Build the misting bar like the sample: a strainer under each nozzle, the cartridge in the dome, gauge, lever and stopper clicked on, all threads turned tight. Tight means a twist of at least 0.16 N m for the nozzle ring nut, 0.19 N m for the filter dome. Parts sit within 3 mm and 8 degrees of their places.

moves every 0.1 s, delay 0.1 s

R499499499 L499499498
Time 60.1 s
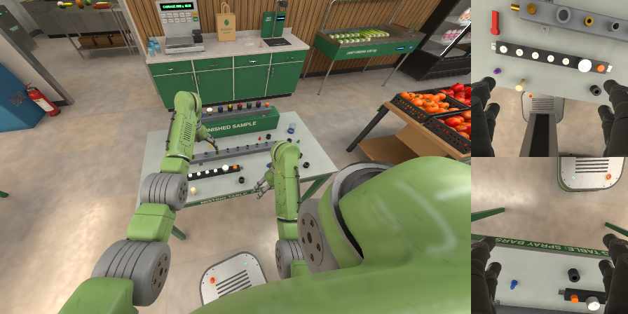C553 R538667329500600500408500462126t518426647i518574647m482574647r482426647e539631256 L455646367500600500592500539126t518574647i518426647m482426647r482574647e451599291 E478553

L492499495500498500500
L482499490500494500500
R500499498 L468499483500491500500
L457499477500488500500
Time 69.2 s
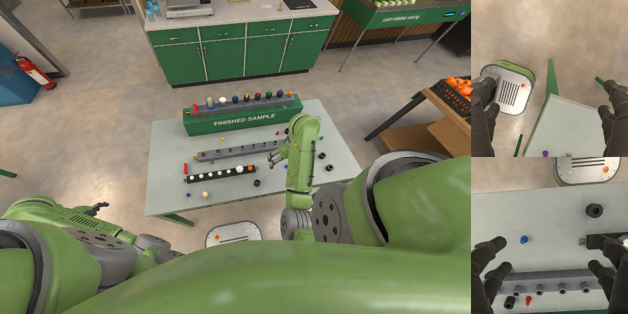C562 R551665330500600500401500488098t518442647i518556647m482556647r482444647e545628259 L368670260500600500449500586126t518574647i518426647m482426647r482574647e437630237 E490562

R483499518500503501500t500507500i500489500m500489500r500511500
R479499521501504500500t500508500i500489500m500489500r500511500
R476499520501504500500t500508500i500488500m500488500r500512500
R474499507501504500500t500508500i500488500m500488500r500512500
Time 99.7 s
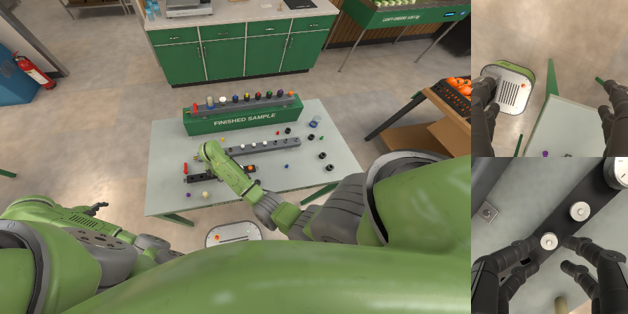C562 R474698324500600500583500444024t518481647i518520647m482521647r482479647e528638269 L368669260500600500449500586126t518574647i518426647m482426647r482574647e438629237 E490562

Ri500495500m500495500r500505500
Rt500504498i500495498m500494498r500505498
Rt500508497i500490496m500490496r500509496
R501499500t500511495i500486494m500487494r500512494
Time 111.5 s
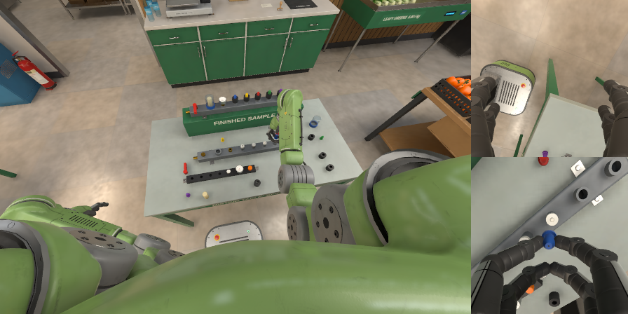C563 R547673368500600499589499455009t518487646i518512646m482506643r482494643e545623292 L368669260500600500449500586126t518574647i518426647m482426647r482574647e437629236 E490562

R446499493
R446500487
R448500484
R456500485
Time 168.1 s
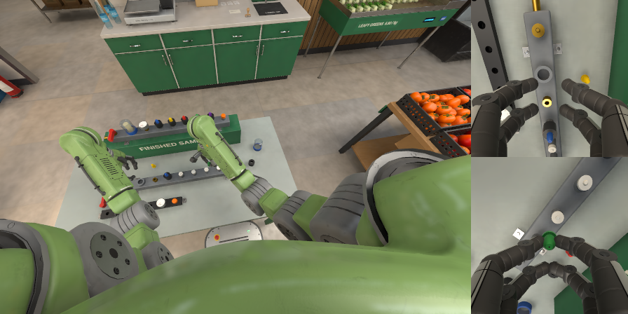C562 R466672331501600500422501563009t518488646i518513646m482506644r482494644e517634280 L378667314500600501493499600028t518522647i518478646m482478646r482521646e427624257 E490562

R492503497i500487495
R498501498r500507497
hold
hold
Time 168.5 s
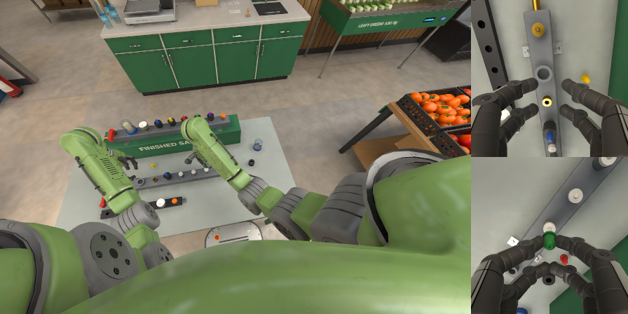C563 R463673331500600500422500563009t518488646i518513646m482506644r482494644e516634280 L378667314500600501493499600028t518522647i518478646m482478646r482521646e427624257 E490562

Rt500509496i500486494m500491496r500509496
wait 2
R502499500
R503499500
hold
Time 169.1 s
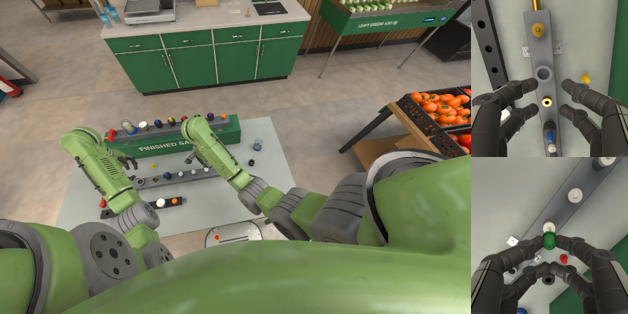C562 R463672331500600500422500563009t518488646i518513646m482506644r482494644e516635280 L378667314500600501493499600028t518522647i518478646m482478646r482521646e427624257 E490562

hold
hold
R499507498
R498514497
R500515497
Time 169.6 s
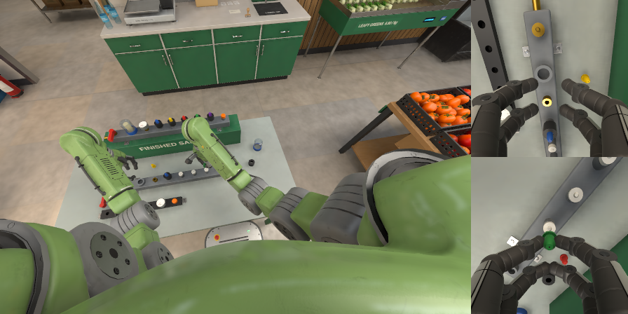C562 R463674331500600500422500563009t518488646i518513646m482506644r482494644e516635280 L378667314500600501493499600028t518522647i518478646m482478646r482521646e427624257 E490562

R501514498
R501512498
R501509499t500507497i500489496m500494497r500506497
R501505499t500502499i500496499m500498499r500502499
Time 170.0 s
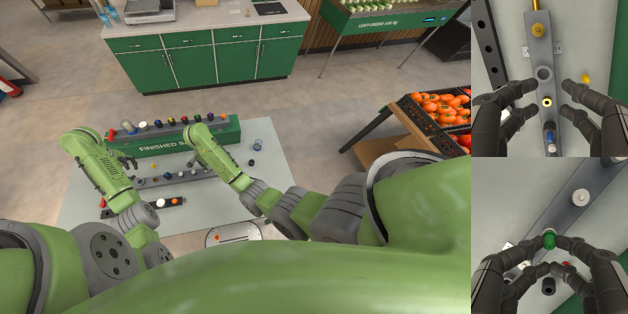C562 R463681330500600500422500563009t518488646i518513646m482506644r482494644e517637278 L378667314500600501493499600028t518522647i518478646m482478646r482521646e427624257 E490562

R501503499t500499500i500501500m500501500r500499500
Rt500499500i500501500m500501500r500499500
Rt500498500i500502500m500502500r500498500
Rt500498500i500502500m500502500r500498500
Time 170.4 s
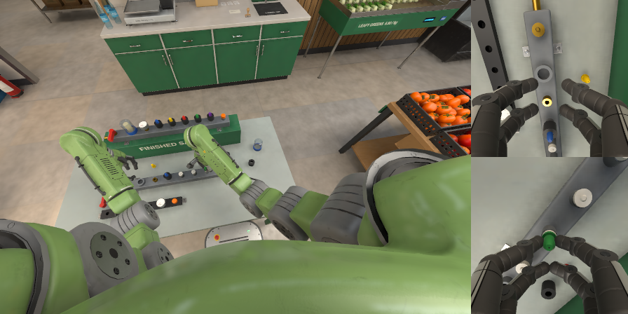C562 R462682330500600500422500563012t518486646i518514647m482507644r482492645e517637278 L378667314500600501493499600028t518522647i518478646m482478646r482521646e427624257 E490562

Rt500495500i500506500m500507501r500493501
Ri500504500m500509501r500491501
Rm500509501r500492501
Rm500506501r500494501
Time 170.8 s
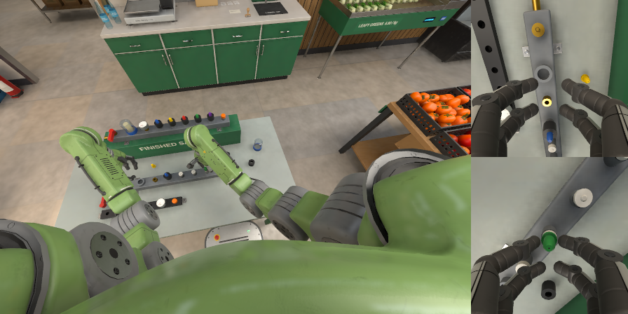C563 R463682330500600500422500563022t518481646i518519647m482515645r482484645e517637278 L378667314500600501493499600028t518522647i518478646m482478646r482521646e427624257 E490562

R502495499m500504501
R501491499
R501487500
R501484500500499500500t500498500i500502500m500502500r500497500
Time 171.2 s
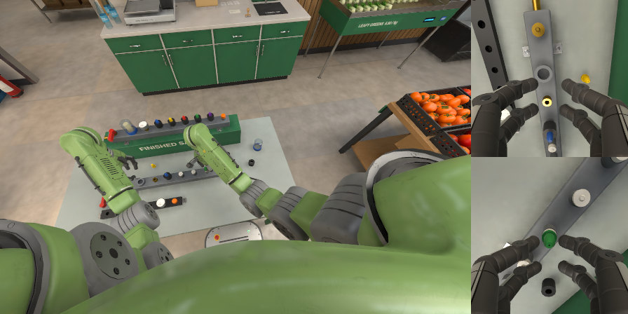C562 R463680330500600500422500563022t518481646i518519647m482519646r482481646e517637278 L378667314500600501493499600028t518522647i518478646m482478646r482521646e427624257 E490562

R503483510500491500500
R505485523500480499500
R507491535500467500500
R508499542500458500500
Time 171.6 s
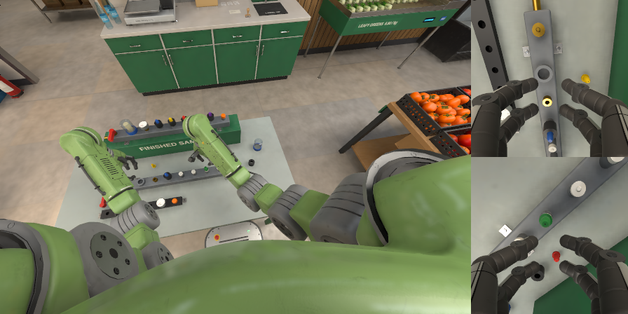C562 R463673337500600500411500545026t518479646i518521647m482520646r482479646e515633283 L378667314500600501493499600028t518522647i518478646m482478646r482521646e427624258 E490562

R508511541500454500500
R507521534500453500500
R505526522501454500500
R503526510501457501500
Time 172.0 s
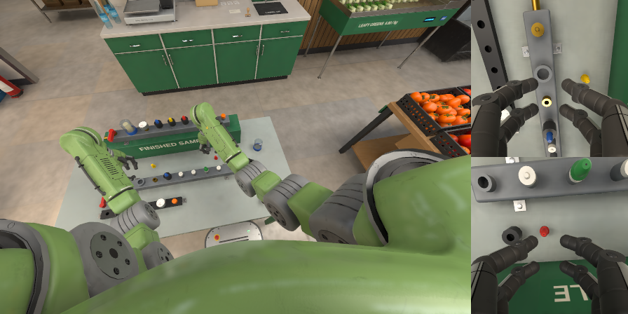C563 R466681354501600499405501469026t518479646i518521647m482521646r482479646e513627294 L378667314500600501493499600028t518522647i518478646m482478646r482521646e427624257 E490562

R501521502501469501500
R501514500501483501500
R501507499501493500500
hold
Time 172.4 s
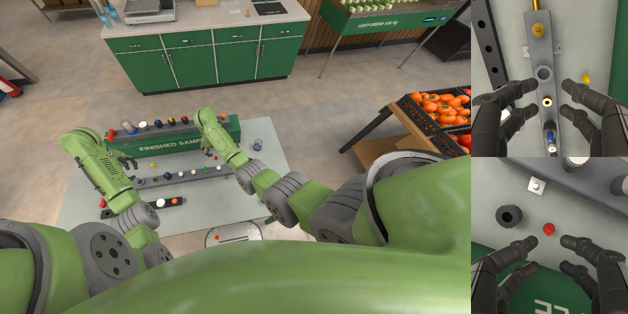C563 R466688356500600499419500442026t518479646i518521647m482521646r482479646e513627294 L378667314500600501493499600028t518522647i518478646m482478646r482521646e427624257 E490562

R501500499
hold
hold
R501506499500500501500
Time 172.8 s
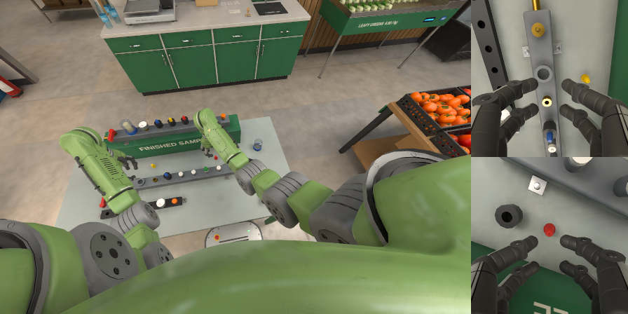C563 R466688356501600500419500441026t518479646i518521647m482521646r482479646e513627294 L378667314500600501493499600028t518522647i518478646m482478646r482521646e427624257 E490562

R501514500
R501517500
R501516499
R501513499
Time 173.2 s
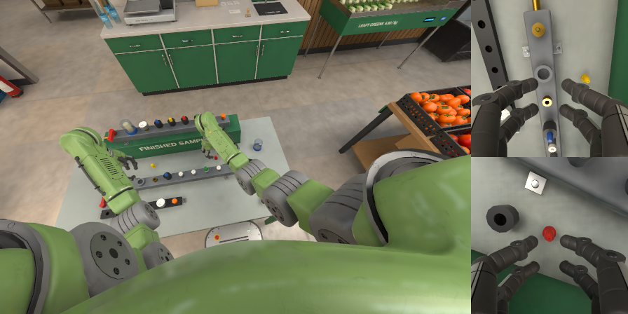C563 R466695356500600500419500441026t518479646i518521647m482521646r482479646e513627294 L378667314500600501493499600028t518522647i518478646m482478646r482521646e427624257 E490562

R501511499t500501500i500498500m500499500
R501507499t500507500i500495500m500496500r500506500
R501504498t500509500r500510500
Rt500504500i500495500m500496500
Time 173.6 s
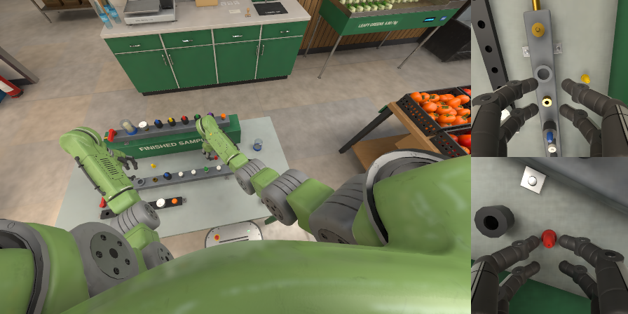C563 R466699356500600500419500441017t518484646i518517647m482518646r482483646e513627294 L378667314500600501493499600028t518522647i518478646m482478646r482521646e427624257 E490562

R502500499t500504500i500495500m500496500r500504500
Ri500495500m500496500r500502500
Rm500496500
R501499499t500502499i500496498m500498499r500503499
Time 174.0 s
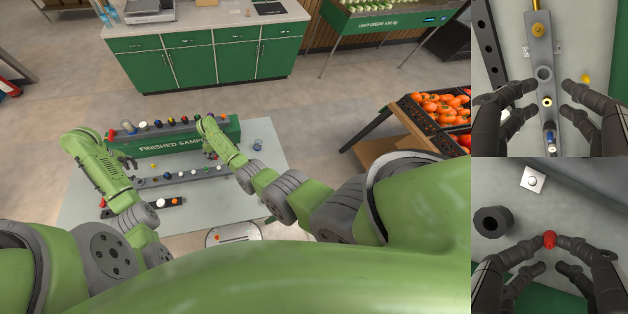C563 R466699356500600500419500441012t518487647i518514647m482514646r482487646e513627294 L378667314500600501493499600028t518522647i518478646m482478646r482521646e427624257 E490562

R501494499t500506497i500490496m500493497r500508497
R501487499t500510495i500485493m500488494r500513494
R500474498r500512495
R499463497t500510496i500485494m500492497
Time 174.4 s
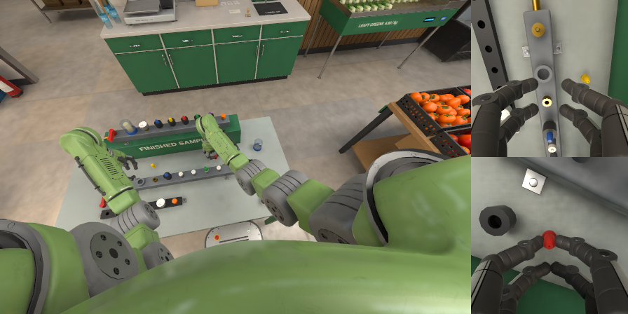C563 R466695356500600500419500441009t518488646i518513646m482507643r482495643e513627294 L378667314500600501493499600028t518522647i518478646m482478646r482521646e427624257 E490562

R494456492
R488453485
R480460476
R473471468
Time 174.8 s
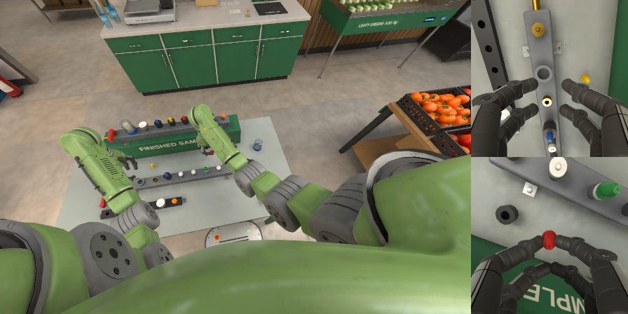C563 R462677351499600500419500441009t518488646i518513646m482507644r482495643e512627292 L378667314500600501493499600028t518522647i518478646m482478646r482521646e427624257 E490562

R468484462
R466493461
R470499464
R476500471
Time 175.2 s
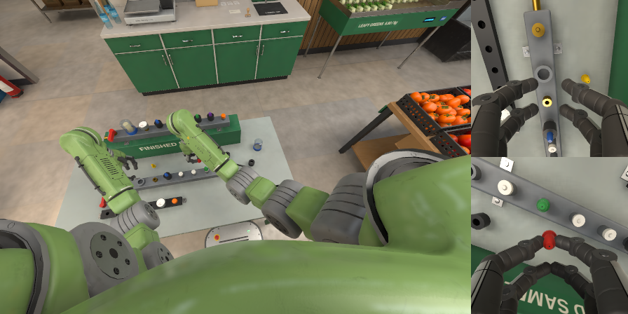C562 R448671335500600500419500441009t518488646i518513646m482507644r482495643e506626287 L378667314500600501493499600028t518522647i518478646m482478646r482521646e427624257 E490562

R484502480
R491504488
R497503494
hold
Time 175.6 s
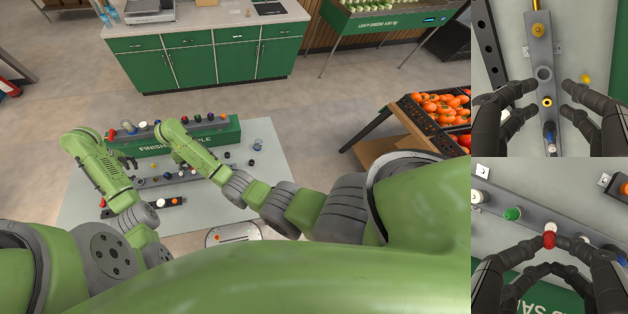C562 R442672328500600500419500441009t518488646i518513646m482507644r482495643e503626283 L378667314500600501493499600028t518522647i518478646m482478646r482521646e427624257 E490562

R501499499
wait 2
R501505499
R501512499
R502515499
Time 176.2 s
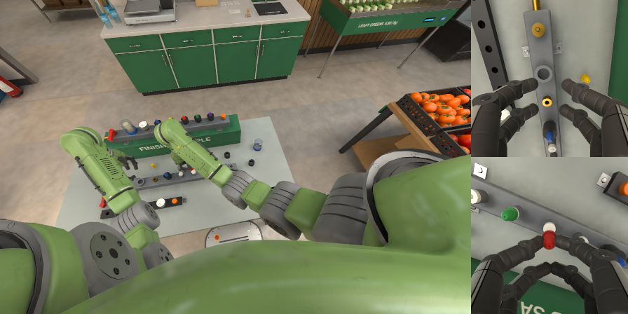C562 R441673328500600500419500441009t518488646i518513646m482507644r482495643e503626283 L378667314500600501493499600028t518522647i518478646m482478646r482521646e427624257 E490562

R502514499
R502512499
R501509499t500508497i500487495m500494498r500506498
R501506498t500504499i500495498m500498499r500503499
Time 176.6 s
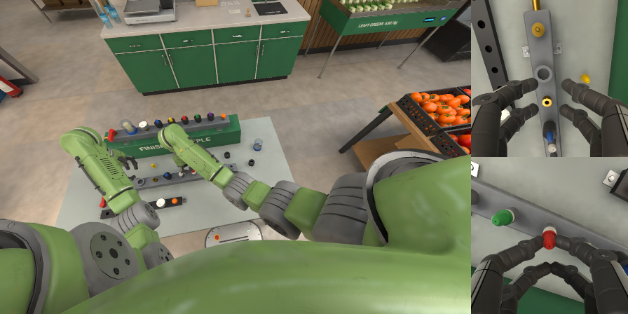C563 R442680328500600500419500441009t518488646i518513646m482507644r482495643e503628282 L378667314500600501493499600028t518522647i518478646m482478646r482521646e427624257 E490562

R501503499t500499500i500501500m500501500r500499500
R501501499m500501500
Rt500498500i500502500m500502500r500498500
Rt500498500i500502500m500502500r500498500
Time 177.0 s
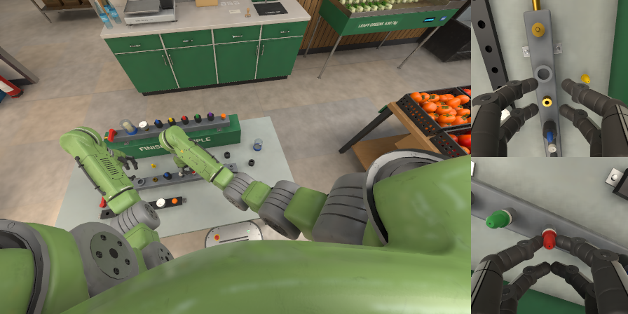C562 R441682327500600500419500441014t518485646i518515647m482509644r482493644e503628282 L378667314500600501493499600028t518522647i518478646m482478646r482521646e427624257 E490562

Rt500495500i500504500m500505500r500495500
Ri500504500m500507501r500491501
Rm500507502r500490502
Rm500506502r500492502
R502497499r500495502 Lt500498499i500503499m500503499r500497499
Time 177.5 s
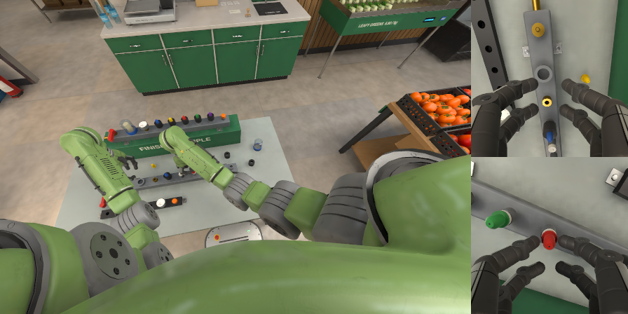C562 R441682327500600500419500441022t518481646i518519647m482516645r482485645e504628282 L378667314500600501493499600028t518522647i518478646m482478646r482521646e427624257 E490562

R502493499m500503501 Lt500494498i500508498m500508498r500492498
R501488500 L503499504500502500500t500499500i500501500m500501500r500500501
R501484500r500499500 L507499514500505500500t500501501m500498501r500502501
R506478501 L512500527500509500500
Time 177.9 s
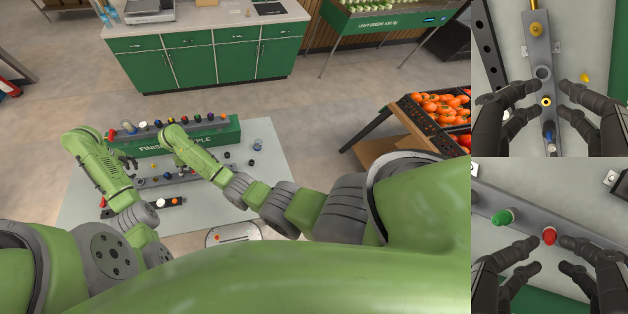C562 R442677328500600500419500441022t518481646i518519647m482519646r482481647e503628283 L379667317500600500496500600022t518519646i518481646m482481646r482519646e427624259 E490562

R514471504 L516502540500512500500i500498501
R527472509 L517512542500513500500
R541479513 L515528535500514500500
R549488515 L511538523501514501500
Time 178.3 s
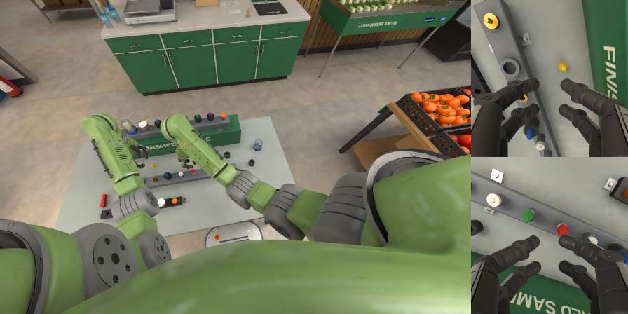C563 R450668330499600500419499441022t518481646i518519647m482519646r482481646e506627283 L385671332501600499513501599025t518521647i518479647m482479647r482521647e426622267 E490562

R552494516 L507537511502513501500
R553497515 L503530503502510500500
R553499514 L501521499501506500500
R553500514 L500511498501503500500
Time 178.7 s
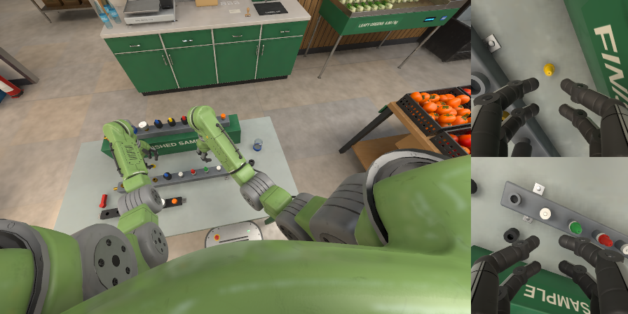C563 R474665339499600500419499441022t518481646i518519647m482519646r482481646e520630282 L386687337500600500530500595026t518521647i518479647m482479647r482521647e425626271 E490562

R553500513 L501504499
R554500513
R554500511
R554500509
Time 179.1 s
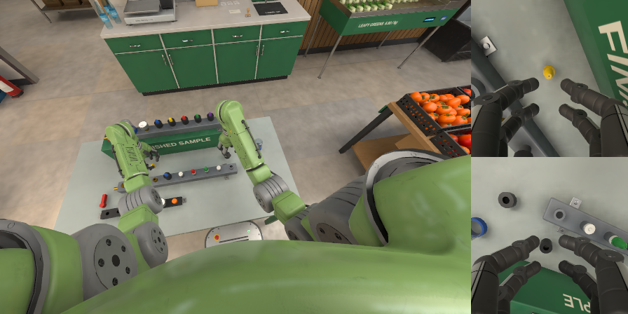C563 R494665344499600500419499441022t518481646i518519647m482519646r482481646e528630281 L386688337501600500531500595026t518521647i518479647m482479647r482521647e426627270 E490562

R554500508
R554500507
R554499505
R554499503
